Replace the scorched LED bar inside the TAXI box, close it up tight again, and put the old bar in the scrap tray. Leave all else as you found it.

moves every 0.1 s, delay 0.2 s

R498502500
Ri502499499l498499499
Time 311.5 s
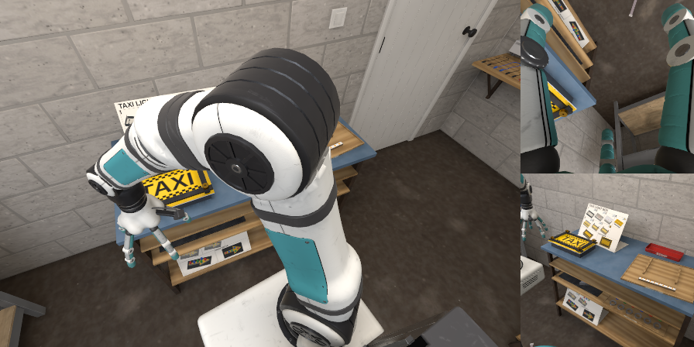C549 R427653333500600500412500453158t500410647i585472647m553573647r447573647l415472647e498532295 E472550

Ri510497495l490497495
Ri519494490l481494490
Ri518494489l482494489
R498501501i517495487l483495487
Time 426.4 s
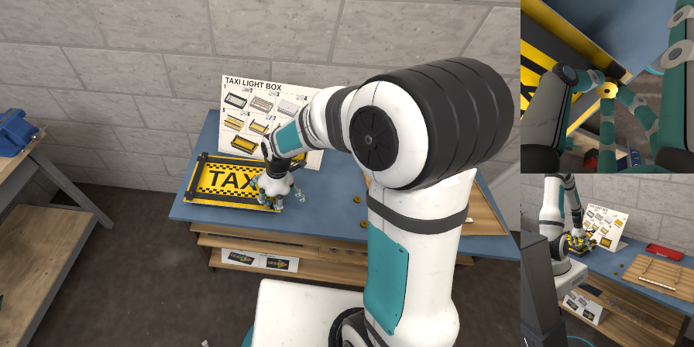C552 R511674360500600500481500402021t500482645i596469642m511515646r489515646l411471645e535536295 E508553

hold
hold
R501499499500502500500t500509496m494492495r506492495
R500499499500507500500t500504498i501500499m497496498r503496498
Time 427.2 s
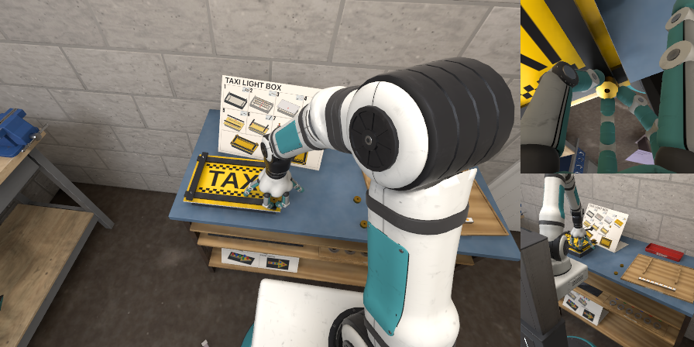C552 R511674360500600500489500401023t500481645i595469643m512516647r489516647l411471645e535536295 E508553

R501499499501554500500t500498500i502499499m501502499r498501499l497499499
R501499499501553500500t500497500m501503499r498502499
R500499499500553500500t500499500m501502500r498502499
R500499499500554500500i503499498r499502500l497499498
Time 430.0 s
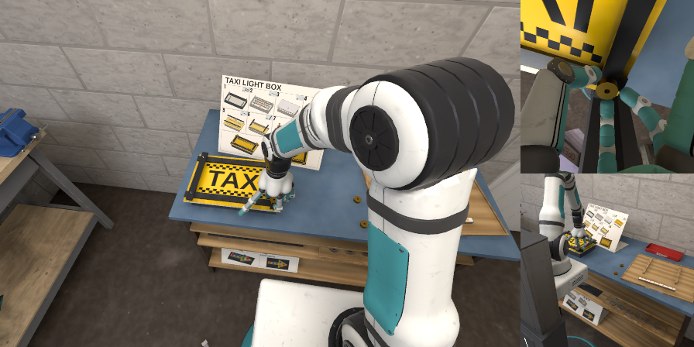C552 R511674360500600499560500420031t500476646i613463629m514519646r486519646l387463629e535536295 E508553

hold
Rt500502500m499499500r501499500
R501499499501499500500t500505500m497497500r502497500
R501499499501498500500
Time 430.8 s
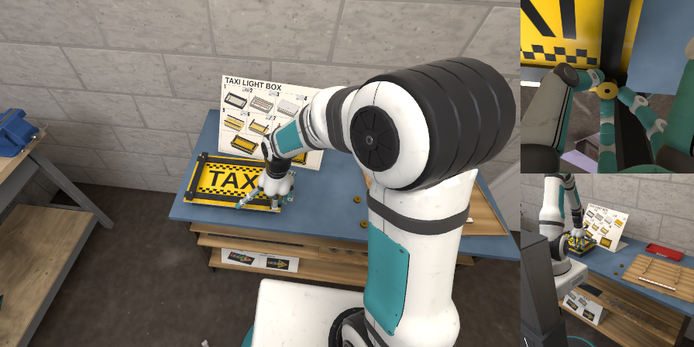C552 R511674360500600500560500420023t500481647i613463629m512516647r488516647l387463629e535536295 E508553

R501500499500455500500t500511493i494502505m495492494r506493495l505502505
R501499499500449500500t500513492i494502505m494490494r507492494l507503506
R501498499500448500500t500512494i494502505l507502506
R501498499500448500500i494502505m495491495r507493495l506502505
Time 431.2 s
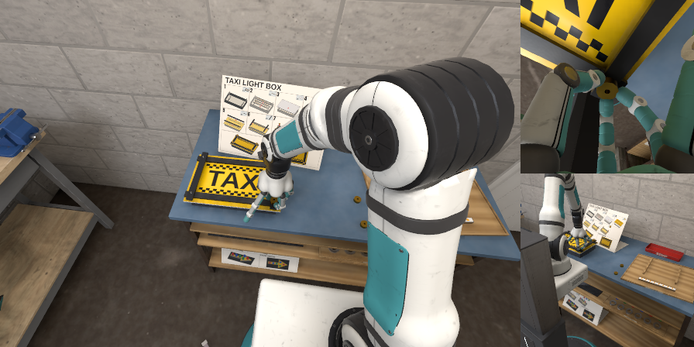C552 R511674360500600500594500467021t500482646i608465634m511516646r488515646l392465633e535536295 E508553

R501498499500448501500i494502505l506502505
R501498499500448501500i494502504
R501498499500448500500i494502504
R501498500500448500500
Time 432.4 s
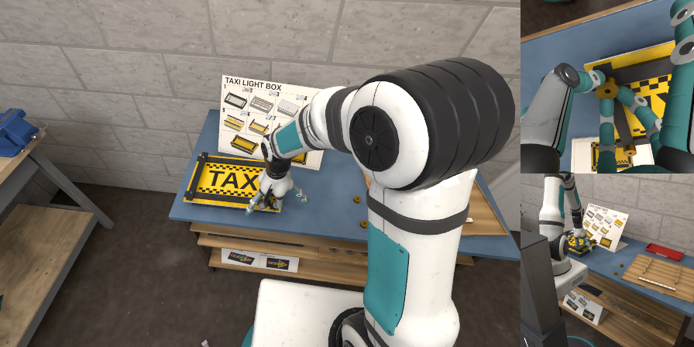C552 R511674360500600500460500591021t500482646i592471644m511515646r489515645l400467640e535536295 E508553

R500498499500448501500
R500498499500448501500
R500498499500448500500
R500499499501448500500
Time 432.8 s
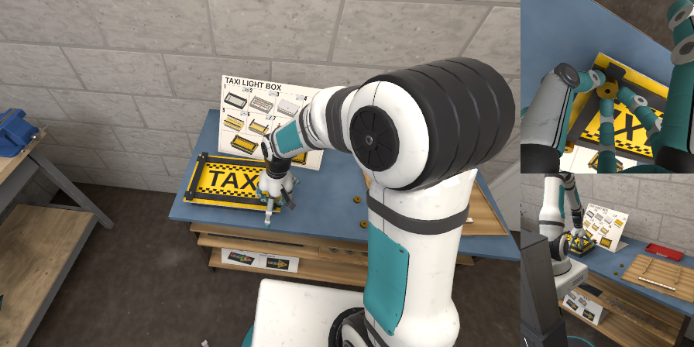C552 R511674360500600500407500538021t500482646i589471645m511515646r489515646l400467640e535536295 E508553

R500499499500448500500
R501498499500448500500
R500498499500448500500
R500498499500448500500
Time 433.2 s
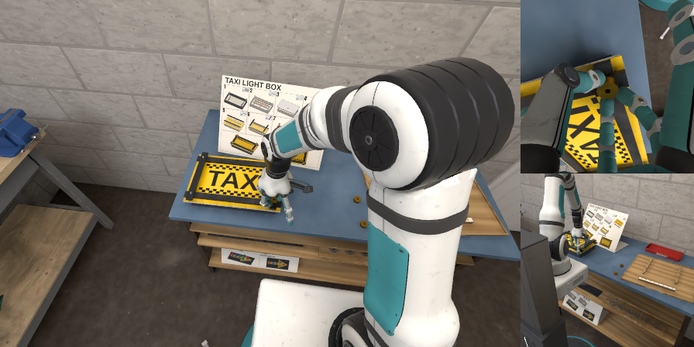C552 R511674360500600500407500462021t500482646i589471645m511515646r489515646l400467640e535536295 E508553

R501499499500448500500
R501498498500448501500
R501498498500448501500
R501499499500448500500
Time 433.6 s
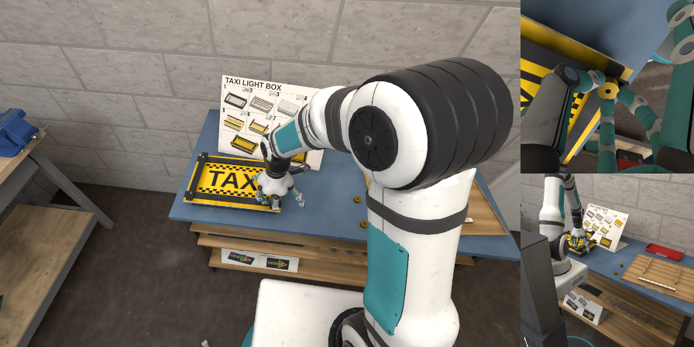C552 R511674360500600500460500408021t500482646i589471645m511515646r489515646l400467640e535536295 E508553

R501499499500461500500
R501498499500482500500m494490495r508494496
hold
Rt500507496m496493496r506497497
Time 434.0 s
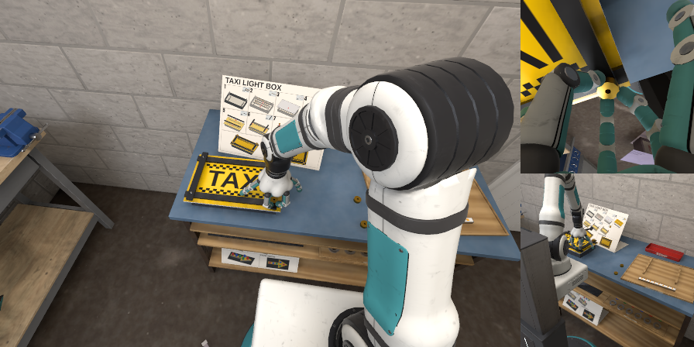C552 R511674360500600499513499401021t500483646i589471645m511516646r489515646l400467640e535536295 E508553

hold
R501499498t500504498m498497498r503498498
R501499498501503500500t500501500m499500500r500499500
R501499498501517500500t500500499m500501500r499500500
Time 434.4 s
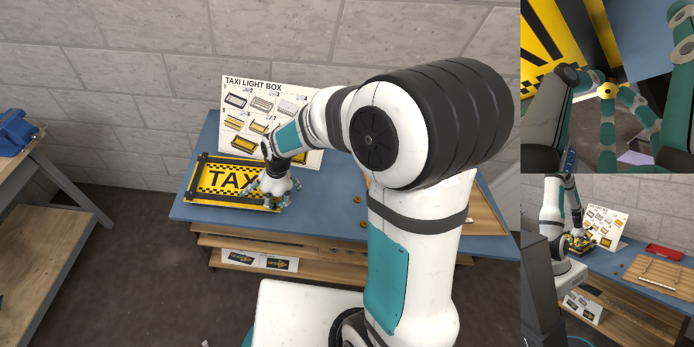C552 R511674360500600499513499401022t500482646i589471645m512516646r489516646l400467640e535536295 E508553

R501500499500537500500t500500499m500501500r500501500
R501500499500549501500t500500499m500501500r499501500
R501499499500553500500t500499500i502499499m501501500r499502500l499500499
R501499499500553500500t500497500m502502500r498502500
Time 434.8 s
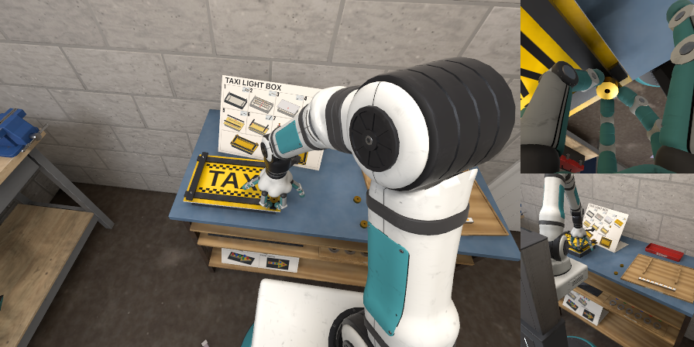C552 R511674360500600500468500405025t500480646i589471645m512517647r488517646l400468640e535536295 E508553

R500499499500553500500
R501499499500554500500t500498500i509497495l494498496
R501499499500554500500t500498500i513496493l492497493
R501499499500553500500t500499501i513496492m500501500l491497493
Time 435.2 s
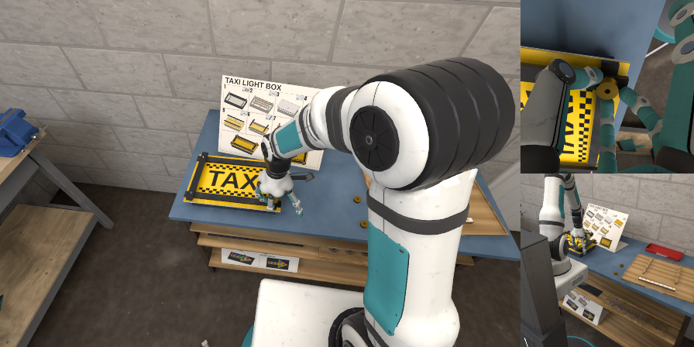C552 R511674360500600500410500457030t500478646i593470643m514519647r486519646l398467638e535536295 E508553

R501499499500553500500i512496491l493498494
R500499499500553500500i509497492l495498496
R500499499500553500500i507498494
R501499499500553500500
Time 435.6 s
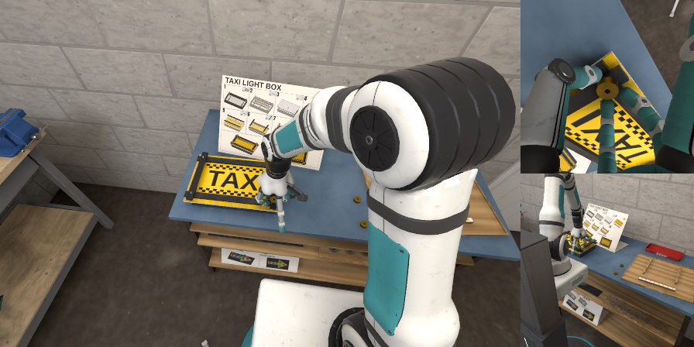C552 R511674360500600500406500534031t500476647i608465633m514519647r486519646l388464630e535536295 E508553

R501499499500554500500i502499498
R501499499500554500500l499500499
R501499499500553500500
R501499499500553500500
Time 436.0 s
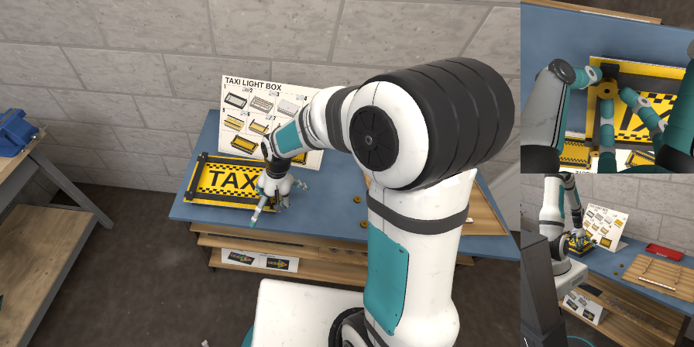C552 R511674360500600500458500591031t500477647i612464629m514519647r486519646l389464631e535536295 E508553

R501499499500553500500l498499498
R501499499500553500500
R501499499501553500500
R501499498501553500500l499500499
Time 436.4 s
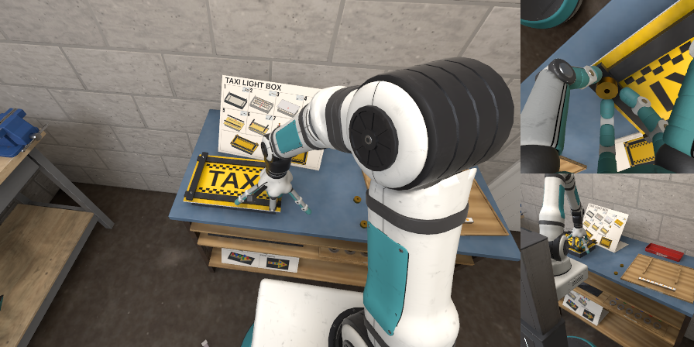C552 R511674360500600499535501594031t500477647i612463629m514519647r486519646l388463630e535536295 E508553

R501499498500554500500
R501499499500554500500
R501499499500553500500
R500499499500553500500l498499498
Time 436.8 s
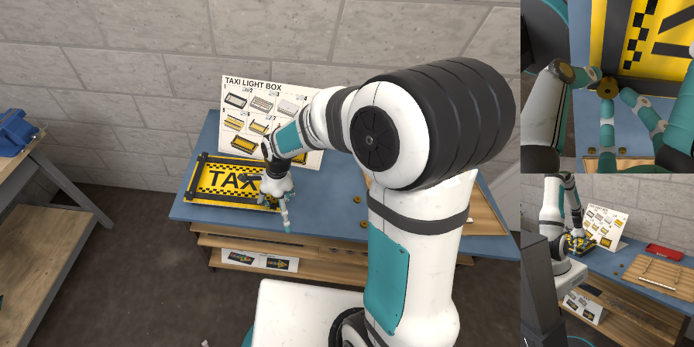C552 R511674360500600500591500541031t500477647i612463629m514519647r486519646l389464631e535536295 E508553

R500499499500553500500
R501499499500553500500
R501499499501553500500
R501499499501553500500
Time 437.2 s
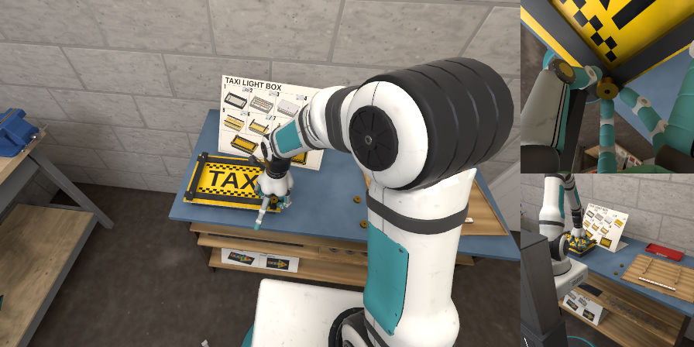C552 R511674360500600499593500464031t500477647i612463629m514519647r486519646l387463629e535536295 E508553

R501499499500547500500
R501499499500527500500
R501499499500509500500
hold
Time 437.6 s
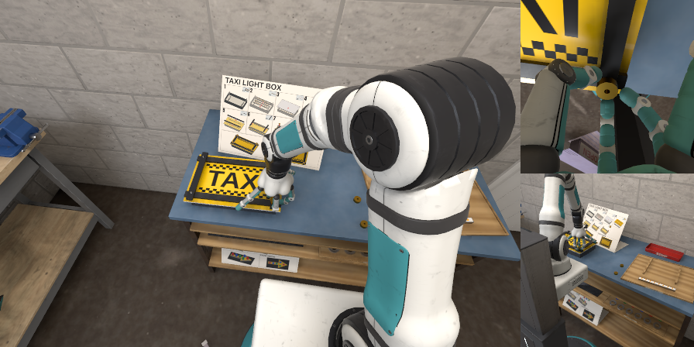C552 R511674360500600500554500416031t500477647i612463629m514519647r486519646l387463629e535536295 E508553

hold
R500499499500499500500t500503500m499498500r501498500
Rt500506500m497496500r503496500
R501499499500498500500
R501499499500495500500t500504500m497496500r503496500
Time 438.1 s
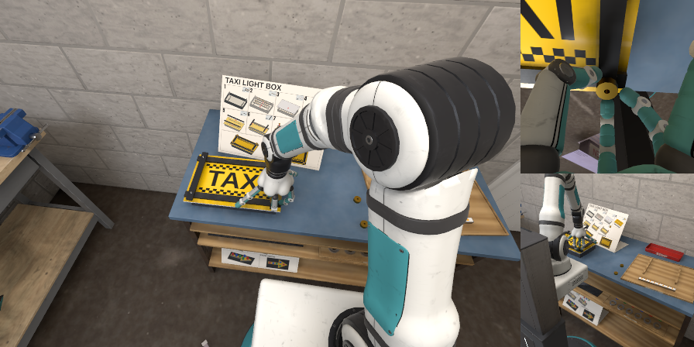C552 R511674360500600500554500416029t500478647i612463629m513519647r487518647l387463629e535536295 E508553

R501499498500490500500t500503498m499498499r501498499l501500501
R501499498500482500500t500508495i498501502m497494496r504495496l503501503
R501499499500468500500t500513492i496502504m494491494r507492494l506502505
R501499499500455500500i494502505l508503507
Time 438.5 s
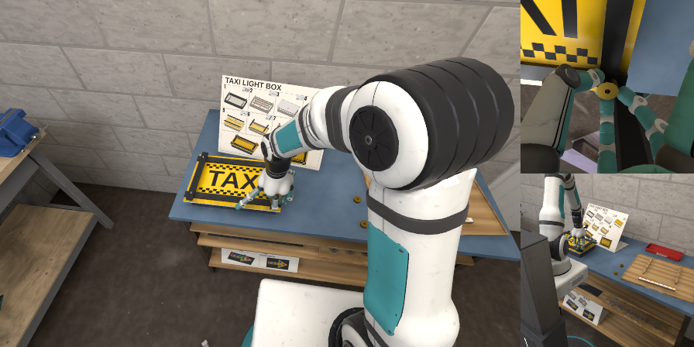C552 R511674360500600499563499422023t500481647i612463629m511516647r488515647l387463629e535536295 E508553

R501498499500449501500t500513493i494502505m495491495
R501498499500448501500i494502505r508493495l506502505
R501498499501448500500i494502505l506502505
R501498499501448500500i494502504l506502504
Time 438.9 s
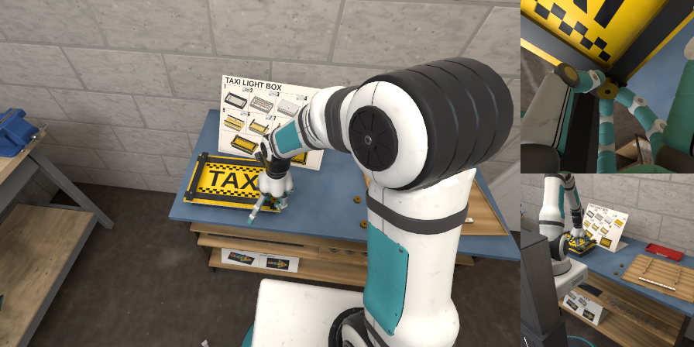C552 R511674359500600499597500477021t500482646i606466634m511516646r488514646l395466636e535536295 E508553

R501498499500448500500i494502504l503501502
R501498500500448500500i493502504
R501498500500448501500i493502504
R501498499500448501500i493502504
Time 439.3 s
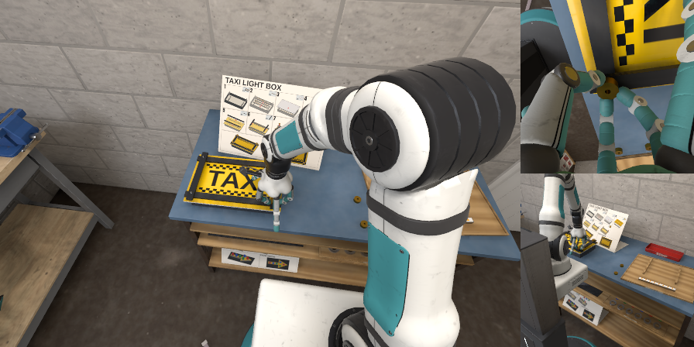C552 R511674359500600500586500551021t500482646i599468640m511516646r488515646l403469642e535536295 E508553

R501498499500448500500i494502503
R501498500500447500500
R500498500500447500500
R500498499500448500500
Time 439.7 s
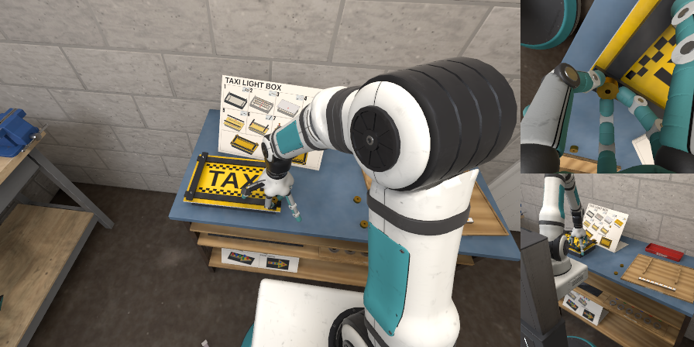C552 R511674359500600500526500597021t500482646i591470644m511516646r488515646l403469642e535536295 E508553

R500498499500448500500
R500498499500448500500
R500498499500448500500
R500498499500448501500
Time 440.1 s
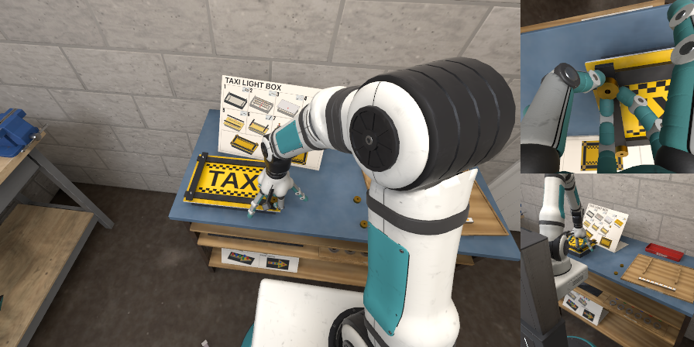C552 R511674359500600500451500587021t500482646i590471644m511516646r488514646l403469642e535536295 E508553

R500498499500448501500
R500498499500448500500
R500498499500448500500
R500498499500448500500
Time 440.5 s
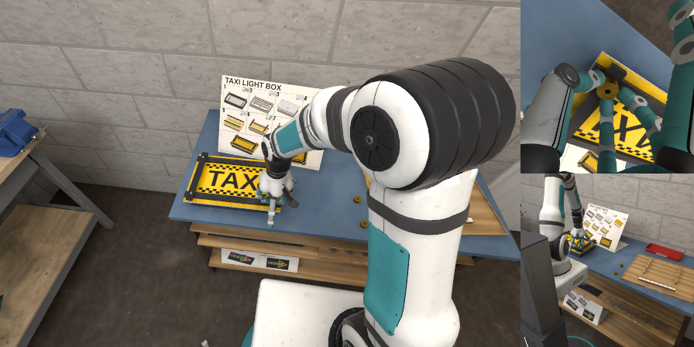C552 R511674360500600500404500528021t500482646i590471644m511516646r489514646l403469642e535536295 E508553

R501498498500448500500
R501498498501447500500
R501498498500447501500
R501498498500448500500i499500501r509494495
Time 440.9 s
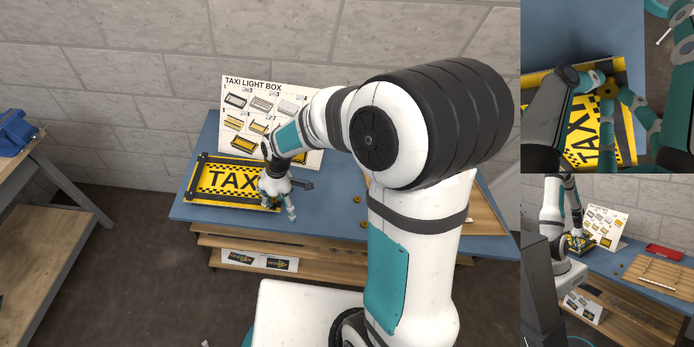C552 R511674360500600500412500453021t500482646i590471644m511516646r489514646l403469642e535536295 E508553

R501499498500448500500
R501498498500448500500
R501498498500448500500
R501499498500461500500
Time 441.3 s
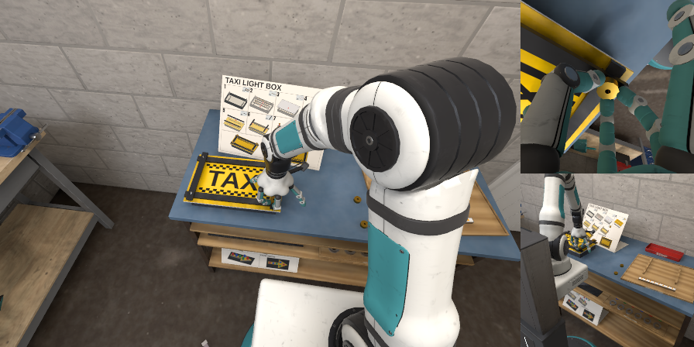C552 R511674360500600500470500405021t500482646i589471645m511515646r489515646l403469642e535536295 E508553

R501499499500482500500
hold
Rt500510495m495492495r507495496
Rr506495496
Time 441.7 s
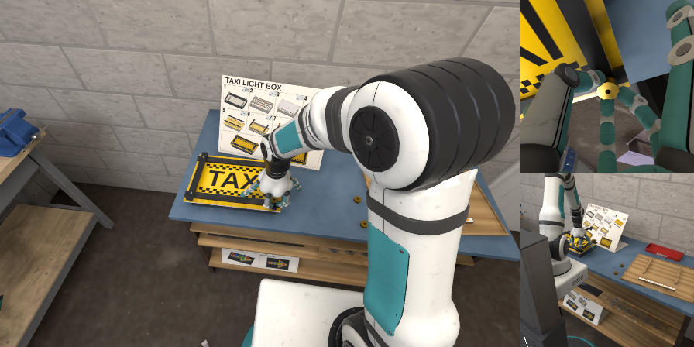C552 R511674360500600500515500401021t500482646i589471645m511515646r489515646l403469642e535536295 E508553

R502498499500501500500t500505498m498496498r503497498l499500499
R501499499500503500500t500500499m500500501r501500500l499500500
R501499499500517500500t500500499m500501500r500501500l499500500
R501499499500537500500t500500499m500501500
R501499499500550500500t500499500m500501500r499501500
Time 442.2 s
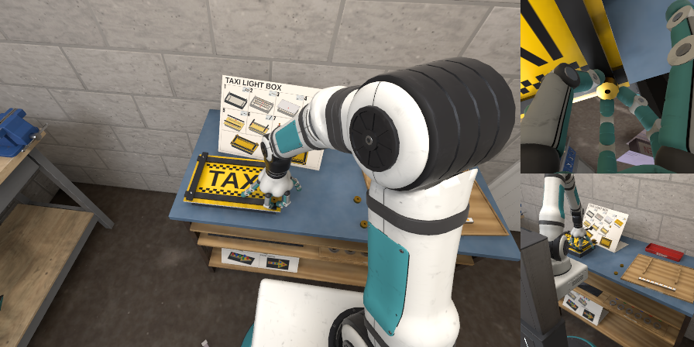C552 R511674360500600500510500400023t500481646i589471645m512516647r489516646l404469643e535536295 E508553

R501499499501554500500t500498500i502500499m501501499l498499499
R501499499501555500500t500496500m502502499r498502499
R500499498500555500500t500497500m502502500
R500499499500554500500i504498498m501501500r499501500l496499498
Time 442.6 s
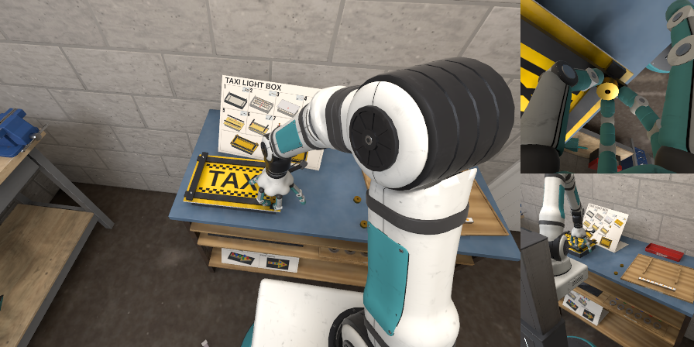C552 R511674360500600500441500419026t500479646i590471645m513517646r488517646l403469642e535536295 E508553

R501499499500554500500i512496493r499501501l491497494
R501499499500554500500i513496492m500501501l490497492
R501499499500554500500i513496491l491497493
R501499499500554500500i511496491l492497493
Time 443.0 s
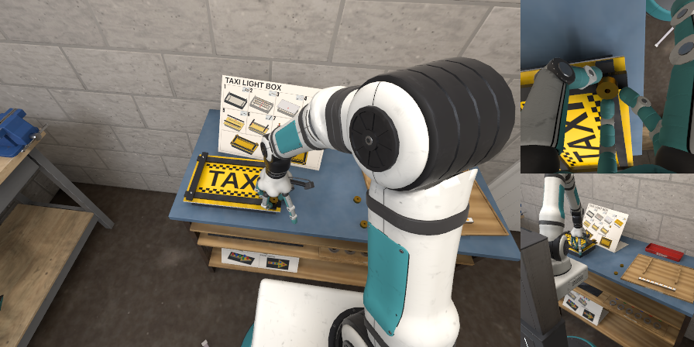C552 R511674360500600500401500487031t500477646i598468641m514518646r486519646l398467638e535536295 E508553

R501499499500554500500i508497493
R501499499500555500500i505498495l497499497
R501499499500555500500i503499497
R501499499500554500500l499500499
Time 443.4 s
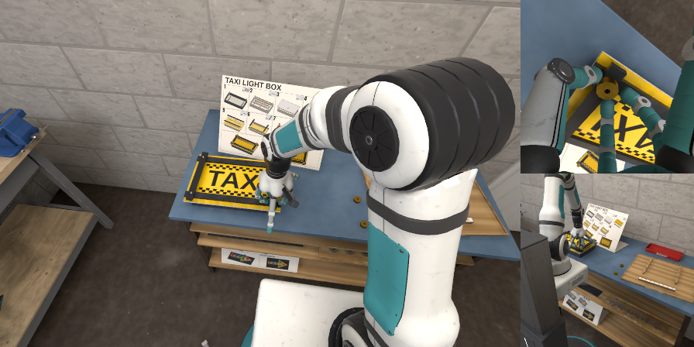C552 R511674360500600500422500562032t500477646i610464631m514520647r486519647l389464630e535536295 E508553

R501499499501554500500
R500499499501554500500
R500499498500554500500
R501499499500554500500
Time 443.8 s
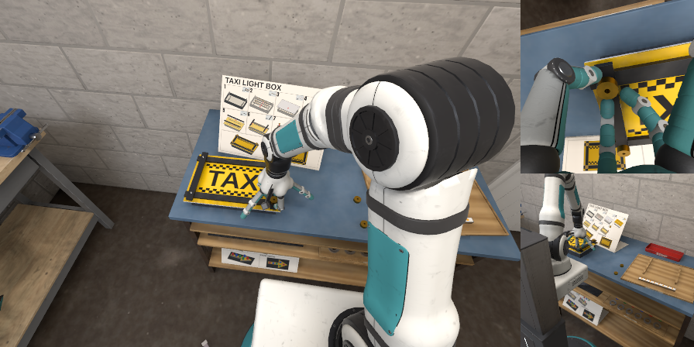C552 R511674360500600500491500600032t500477646i612463629m514520647r486519647l388464629e535536295 E508553

R501499499500554500500
R501499499500540500500
R501499499500519500500
hold
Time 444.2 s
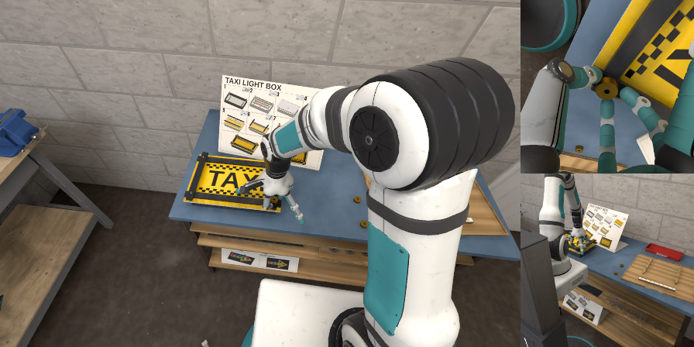C552 R511674360500600500564500577032t500477646i612463629m514520647r486519647l388464629e535536295 E508553

hold
Rm499499499
Rt500503500m497496499r502497500
R501499499500499501500t500504501m497495500r503496500
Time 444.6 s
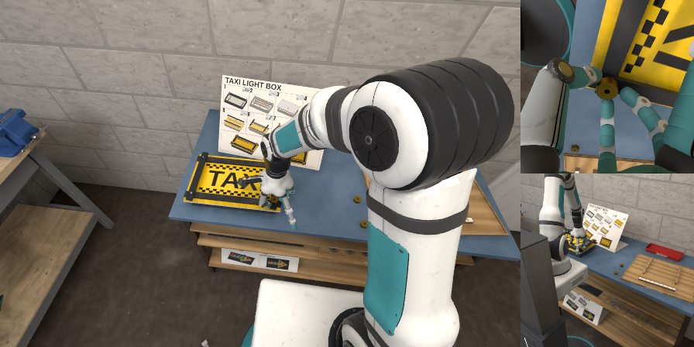C552 R511674360500600499570500571031t500477646i612463629m514519647r486519647l388464629e535536295 E508553

R501499499500497501500t500504500r503496500
R501499499501495500500t500505500m498496500r503496500
R501499499501490500500t500503498i500500501m498497498r502497498
R500499498500483500500t500508496i498501503m496494496r504494496l505501504
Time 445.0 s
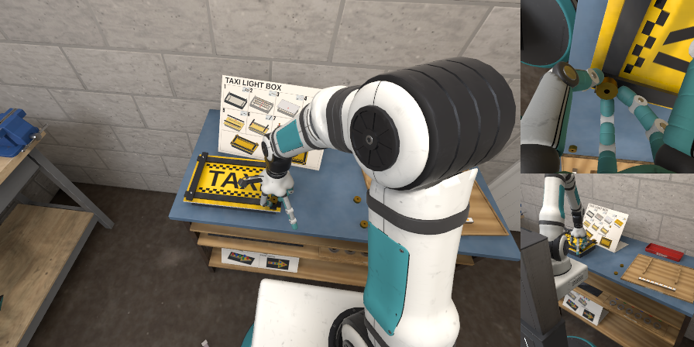C552 R511674360500600500567500574023t500480647i612463629m511515647r489516647l388464629e535536295 E508553

R501499499500468500500t500512492i494502505m494491493r507491493l506502505
R501499499500455500500t500512493l506502505
R501498499500449500500i492503507m494490495l506502505
R501498499500447500500i495502504l506502505
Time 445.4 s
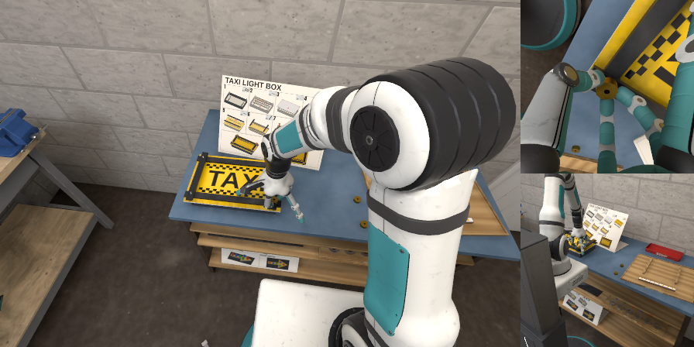C552 R511674360500600500529500596020t500482646i606466635m510515646r489515646l393465634e535536295 E508553

R501498499500447500500m494490495l506502504
R501498499500448500500i498500501l506502504
R501498499500448500500m494490494l506502504
R501498499500447500500i498500501r507492495l507502504
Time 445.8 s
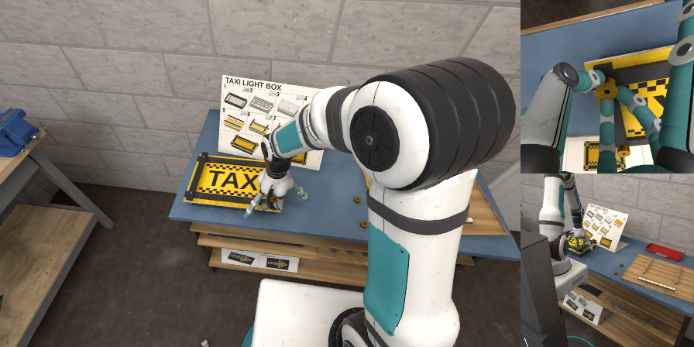C552 R511674360500600500453500589020t500482646i600468640m510515646r489515646l400468639e535536295 E508553

R501498499500447500500i497501502l507502504
R501498499500447500500i496502502
R501498499500448500500l504502502
R501498499500448500500i497501502
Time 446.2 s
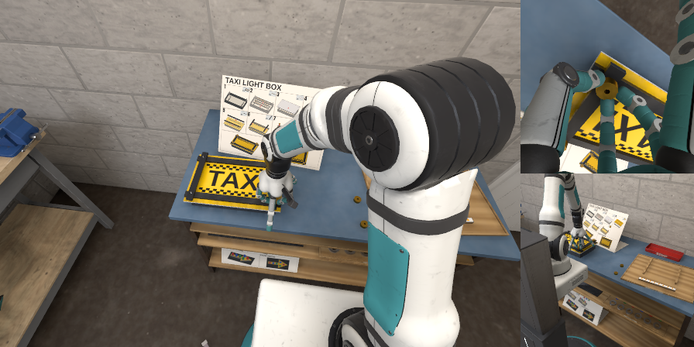C552 R511674360500600500405500530020t500482646i597468641m510515646r489515646l407470644e535536295 E508553

R501498499500447500500i495501502l503501501
R501498499500447501500
R501499499500448501500
R501499499501448500500t500511495i498501501
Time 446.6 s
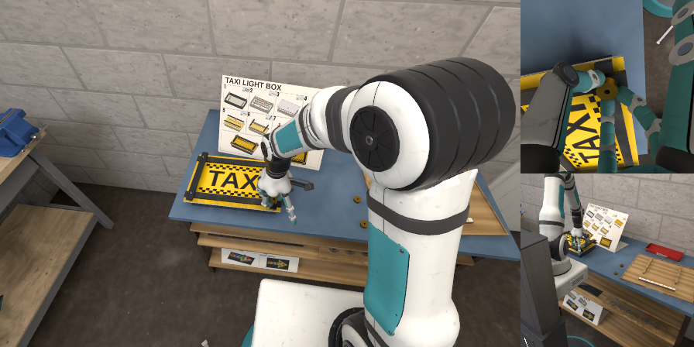C552 R511673360500600499411500454020t500482646i591470644m510515646r490515646l411471645e535536295 E508553

R501499499501447500500
R500499499500447500500
R501499499500448500500
R501499499500451500500
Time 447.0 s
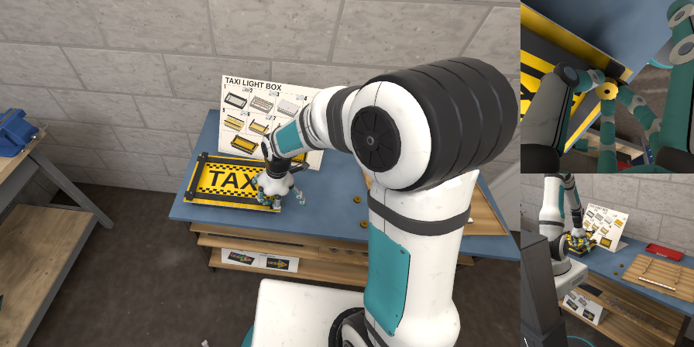C552 R511673360500600500469500405020t500482646i590471645m511514646r490515646l411471645e535536295 E508553

R501497499500469500500
R501496499
R501494499
R501493499500500500500
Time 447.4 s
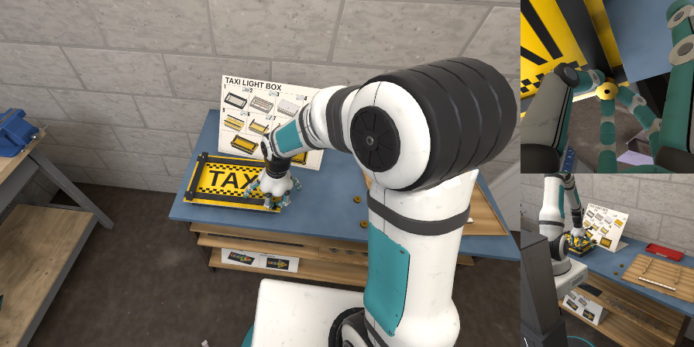C552 R511673360500600500515500401020t500482646i589471645m511514646r490515646l411471645e535535295 E508553

hold
hold
hold
R501498499
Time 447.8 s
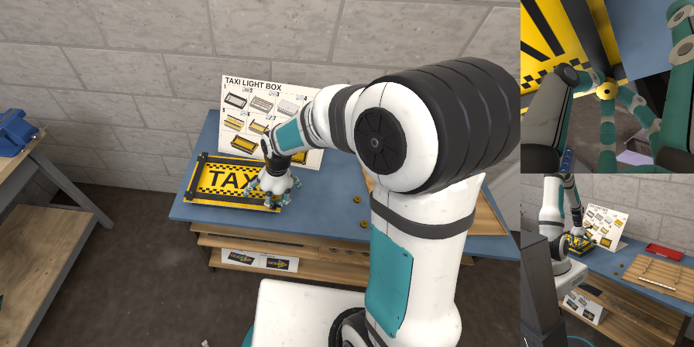C552 R511671360500600499515499401020t500482646i589471645m511514646r490515646l411471645e535535294 E508553

R501497498500501501500
R504493498500506501500
R508489499501514500500
R517491499500528500500
R525495498500540500500
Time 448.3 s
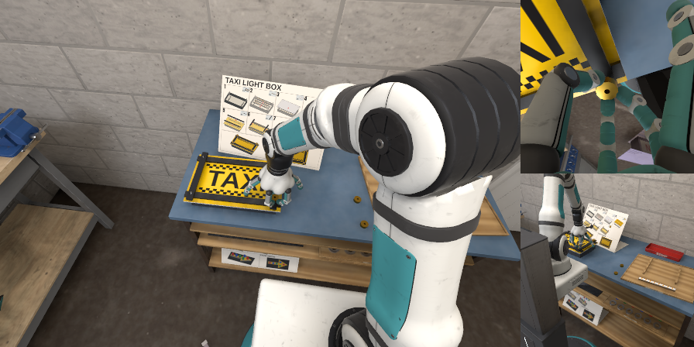C552 R512669360500600500505500400020t500482646i589471645m511514646r490515646l411471645e537534292 E508553

R530498499500546500500m493490493r505491495
R530499499500547500500
R530500499500547500500
R530499499500547499500
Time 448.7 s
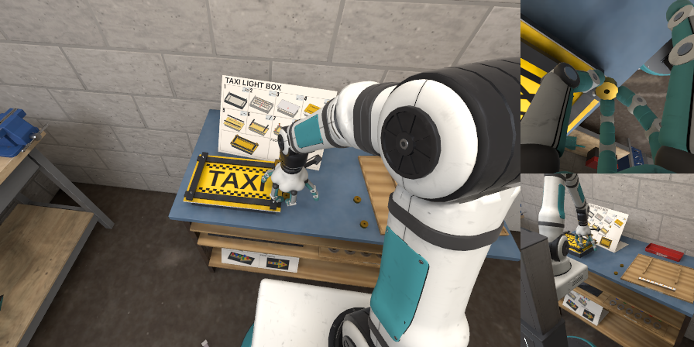C552 R523668359499600500445500417020t500481646i589471645m510514646r489514646l411471645e541532290 E508553

R530499499500547499500t500512493m495490494
R530499499500547500500
R530499498500547500500
R530499498500547500500
